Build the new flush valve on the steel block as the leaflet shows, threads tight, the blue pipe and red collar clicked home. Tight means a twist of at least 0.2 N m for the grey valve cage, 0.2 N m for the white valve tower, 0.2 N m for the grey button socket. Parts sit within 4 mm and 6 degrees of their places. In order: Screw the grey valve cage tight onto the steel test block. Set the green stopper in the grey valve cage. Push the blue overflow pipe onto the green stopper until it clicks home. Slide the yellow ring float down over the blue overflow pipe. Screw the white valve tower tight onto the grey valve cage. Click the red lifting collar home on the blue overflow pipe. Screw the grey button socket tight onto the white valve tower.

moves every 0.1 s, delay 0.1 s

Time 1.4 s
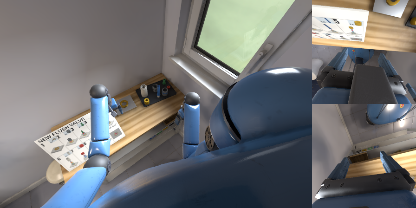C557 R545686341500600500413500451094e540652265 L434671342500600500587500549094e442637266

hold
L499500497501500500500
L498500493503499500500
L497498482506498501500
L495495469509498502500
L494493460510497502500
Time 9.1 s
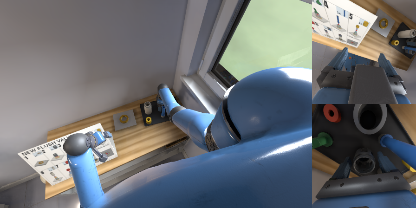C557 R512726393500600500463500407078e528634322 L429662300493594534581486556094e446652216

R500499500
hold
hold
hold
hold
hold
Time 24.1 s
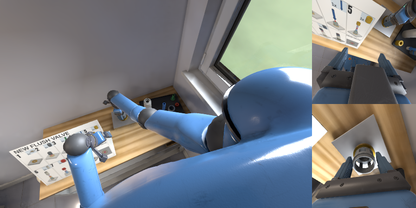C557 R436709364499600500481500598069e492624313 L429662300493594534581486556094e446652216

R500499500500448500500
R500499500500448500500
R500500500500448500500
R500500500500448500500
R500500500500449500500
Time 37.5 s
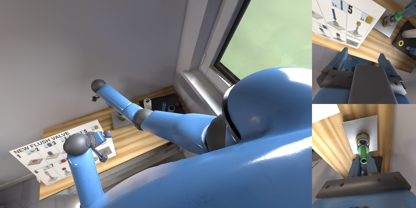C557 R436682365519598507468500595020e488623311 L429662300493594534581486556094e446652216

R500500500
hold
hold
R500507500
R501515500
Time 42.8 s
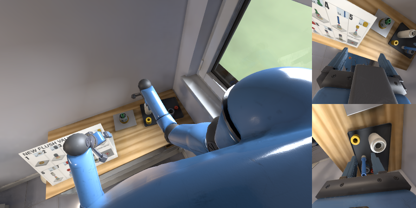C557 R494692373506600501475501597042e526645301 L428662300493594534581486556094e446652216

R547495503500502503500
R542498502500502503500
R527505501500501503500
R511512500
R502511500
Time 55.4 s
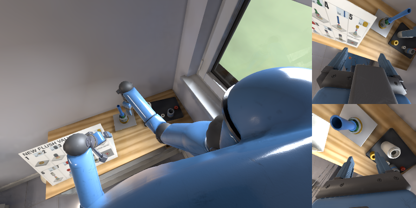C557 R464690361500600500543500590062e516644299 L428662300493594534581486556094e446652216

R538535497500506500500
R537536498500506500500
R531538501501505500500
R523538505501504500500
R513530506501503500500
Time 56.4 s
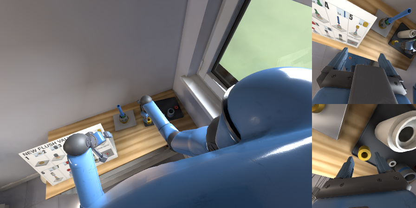C557 R485719362500600500554500584062e526648294 L429662300493594534581486556094e447652216

hold
R500500500
R500501500
R501507500
R502513500500500501500
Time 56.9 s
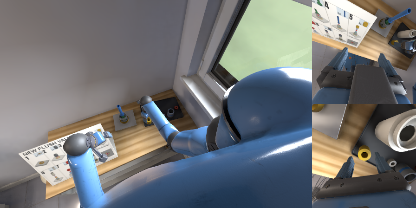C557 R485720362500600500554499584062e525647294 L428662300493594534581486556094e446652216

R502515500
R501514500
R500510500
R500505500
hold
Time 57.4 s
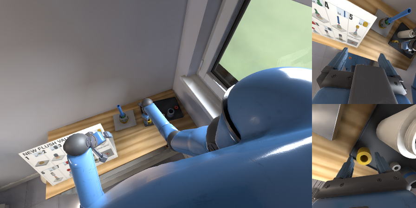C557 R486727362500600500554500584062e525647295 L428662300493594534581486556094e446652216

R500500500
R500500500500500500478
hold
hold
hold
hold
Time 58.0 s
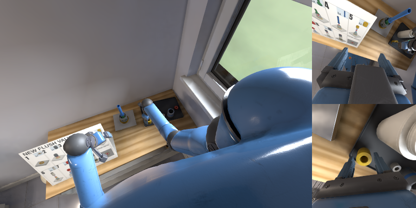C557 R486727362500600500554500584044e525647295 L428662300493594534581486556094e446652216

hold
hold
R500500500500500500496
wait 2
R500492500
R499482500
R496470498
R491460497501500500500
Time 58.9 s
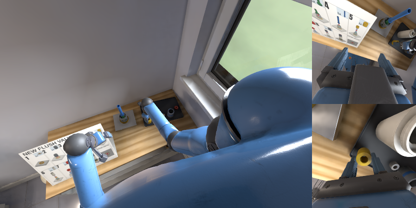C557 R485722362500600500554500584043e526648294 L428662300493594534581486556094e446652216

R483456500
R476456504501500501500
R472456508
R472458509501499501500
R471458509501499501500
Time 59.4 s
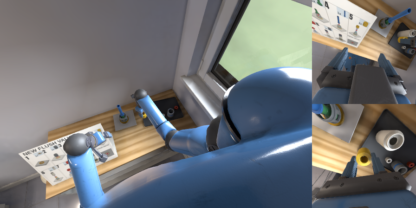C557 R474698364498600503554499584043e520645298 L428662300493594534581486556094e446652216

R471458509501499501500
R471458509501499501500
R472458509502499501500
R471458508502499501500
R469459507
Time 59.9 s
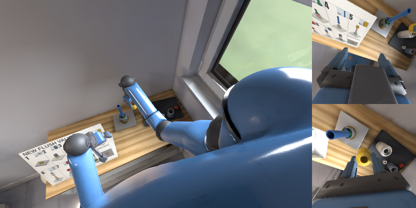C557 R458675369496600506552497585043e508637307 L428662300493594534581486556094e446652216

R466463504501499501500
R464469499500499501500
R465484490497499499500
R469500483495499497500
R482511486496499497500
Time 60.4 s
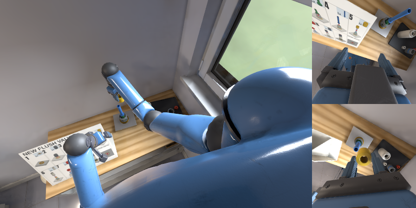C557 R439660367497600503551498586043e494627313 L428662300493594534581486556094e446652216

R495515494497500498500
R500511499
R501506500
hold
hold
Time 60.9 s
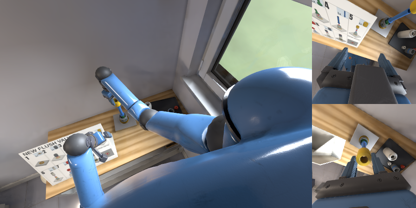C557 R436666365500600500551500586043e493626312 L428662300493594534581486556094e446652216

hold
hold
R500505499
R500511499
R500512499
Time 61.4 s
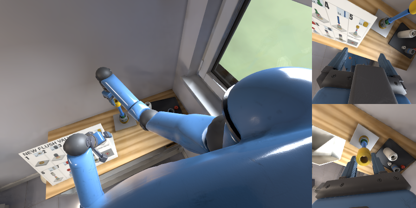C557 R436667365500600500551500586043e494627312 L428662300493594534581486556094e447652216

R501510500
R500507500
R500504500
R500502499
hold
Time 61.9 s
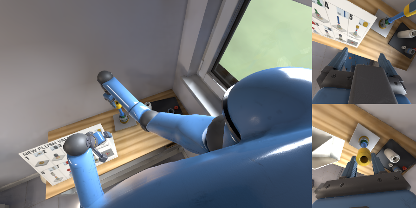C557 R436671365500600500551500586043e494627311 L428662300493594534581486556094e446652216

hold
hold
R500506500
R500515500
R500527500
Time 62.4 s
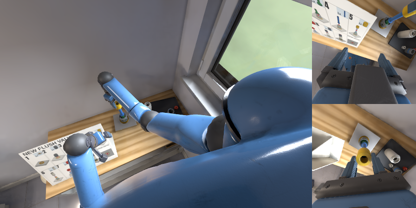C557 R436675364500600500551500586043e495628311 L428662300493594534581486556094e446652216

R501536500
R501539500
R500538500
R500531500
R500522500
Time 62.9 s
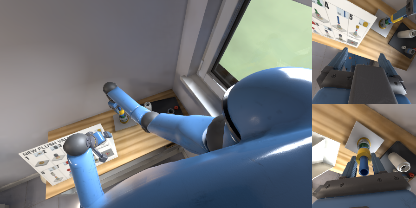C557 R436695364500600500551500586043e495628311 L428662300493594534581486556094e446652216

R500512500
R500505500500500500511
hold
R500500500
hold
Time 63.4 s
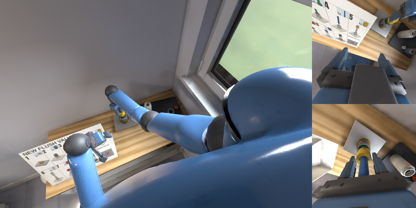C557 R436698365500600500551500586054e495628311 L428662300493594534581486556094e446652216

hold
hold
R500492499
R500481499
R500467500
R500456500500499500526
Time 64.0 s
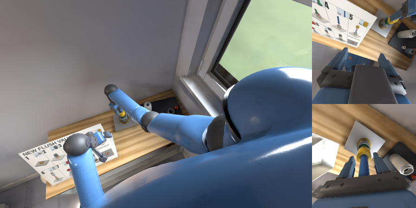C557 R436693364500600500551500586054e495629310 L428662300493594534581486556094e446652216

R501453500500497500500
R503457499499494500500
R508469501499488499500
R515483504499483499500
R521496507499482500500
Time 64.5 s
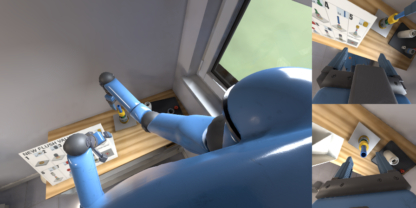C557 R439672365500600499538501592081e496629312 L428662300493594534581486556094e447652216

R524505510499482500500
R526511511499482500500
R527513513500482500500
R527515513500482500500
R526516513500482500500
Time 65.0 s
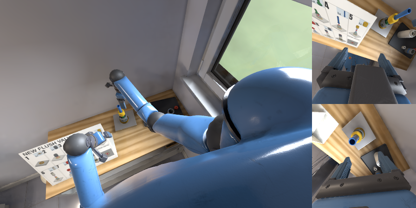C557 R452676371500600498504502600080e504633312 L428662300493594534581486556094e446652216

R526517514500482500500
R527516514501482500500
R527516514501482500500
R526516513500481500500
R526516513500481500500
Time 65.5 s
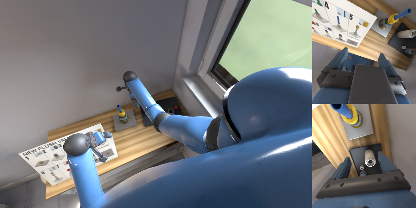C557 R467685378500600499470501595080e512636313 L428662300493594534581486556094e446652216

R526516513501482500500
R525516512501482500500
R524516511501482500500
R519515509500482500500
R513514506500484500500
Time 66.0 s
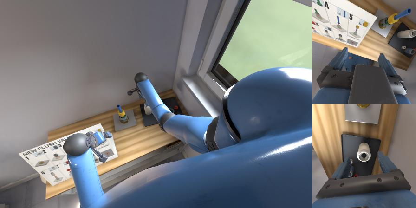C557 R481694385501600500439501579080e518637314 L428662300493594534581486556094e446652216

R507513503501489500500
R503512501501494500500
R500509500
R500505500
hold
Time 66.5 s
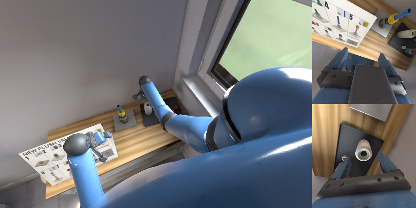C557 R483701386500600500428500569080e518637314 L428662300493594534581486556094e446652216

hold
hold
hold
R501507499499500501500
R501515499
R501524500
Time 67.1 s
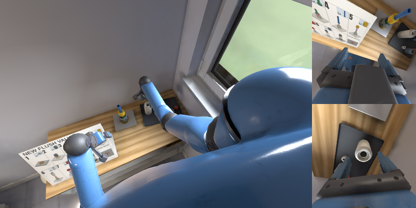C557 R484703386500600499428500569080e519637315 L428662300493594534581486556094e446652216

R500530500
R500525500
R500516499
R500509499
R500504500
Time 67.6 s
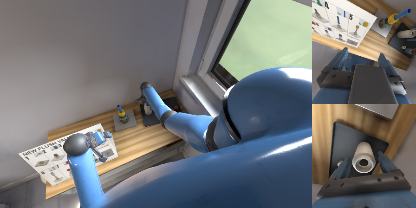C557 R484715386500600499428500569080e518635316 L428662300493594534581486556094e446652216

R500501500
hold
R500500500500500500474
hold
hold
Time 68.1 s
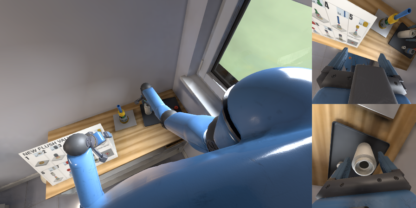C557 R484716386500600499428500569080e517635317 L428662300493594534581486556094e446652216

hold
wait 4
R500499500500500500495
hold
hold
hold
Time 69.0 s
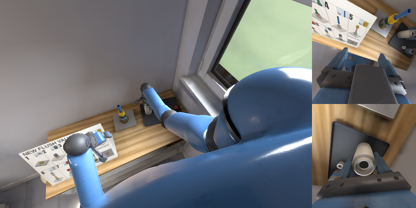C557 R484716386500600499428500569059e518635317 L428662300493594534581486556094e446652216

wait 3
R500491499
R500482499500499500500
R498474499502494500500
R494468498503488500500
R487464496503484500500
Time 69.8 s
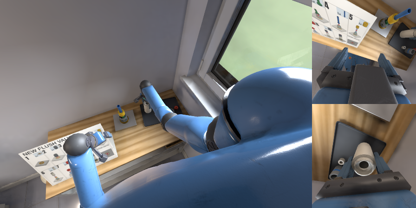C557 R482705385499600502422498562059e518638313 L428662300493594534581486556094e446652216

R482463494504483500500
R479463493504482500500
R477463493504482500500
R476463492505483500500
R476463491505483501500
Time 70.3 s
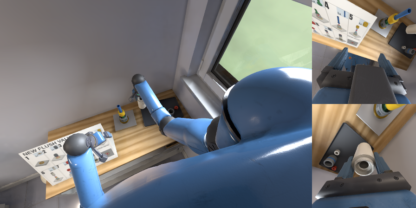C557 R471685382497599510406494532059e515639309 L428662300493594534581486556094e447652216

R476462491504483501500
R476462491504482500500
R476462490505482500500
R476463490505483501500
R476463490504483501500
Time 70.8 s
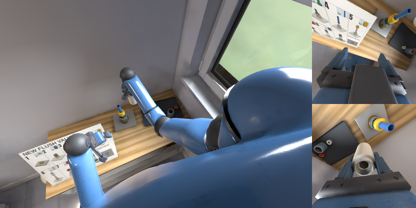C557 R458664377492598517400492499059e509637309 L428662300493594534581486556094e446652216

R476464489504483501500
R476466486504483501500
R476471484504482500500
R476480481503482500500
R477490479501483499500
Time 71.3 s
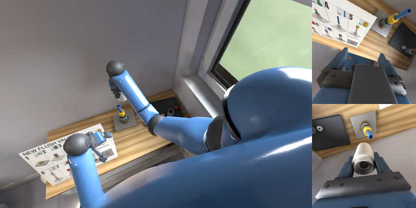C557 R444648369484597520407492465059e501633308 L428662300493594534581486556094e446652216

R483503481499483497500
R490513484497484496500
R496517490497490497500
R499515496499495499500
R500509499
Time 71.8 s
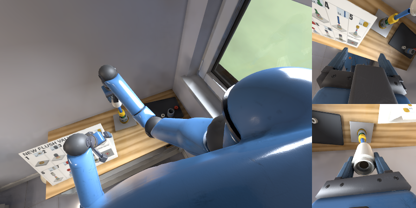C557 R439654362485598514417495445059e500634306 L429662300493594534581486556094e447652216

R501504500500500500500
hold
R500500500
hold
hold
R499504501498500498500
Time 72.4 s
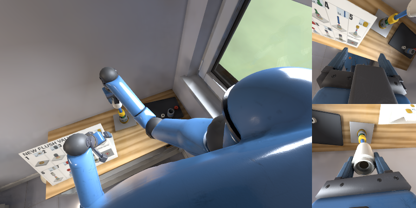C557 R439655362485598514417495445059e500634306 L428662300493594534581486556094e447652216

R498509503496500496500
R496513505494500494500
R495517505493500492500
R495520504493500493500
R496523503494499494500
